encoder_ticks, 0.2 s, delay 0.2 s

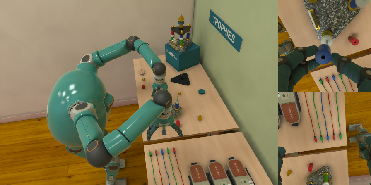R joints 113 99 -72 105 -70 101 42, 432 -383 307, 0 1 -100, -99 14 0, 126, tips 0 -75 146, 12 74 147, -12 74 147. L joints 128 31 -89 81 -69 83 48, 482 -56 215, -1 1 -100, 90 -44 -1, 16, tips 0 17 145, 12 -18 147, -12 -15 145. Torso joints 426. Base. Camera 334 -902 1056, 2 75 -66, 99 -13 -11
3335,3174,1224,3244,1257,3196,2531,126,0,-75,146,12,74,147,-12,74,147,3501,2399,1034,2970,1263,2987,2600,16,0,17,145,12,-18,147,-12,-15,145,426,0,0,2048

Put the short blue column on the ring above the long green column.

3335,3175,1224,3244,1258,3195,2531,126,0,-75,146,12,74,147,-12,74,147,3504,2369,1037,2939,1262,2988,2601,2,0,6,140,12,-6,143,-12,-9,144,426,0,0,2048
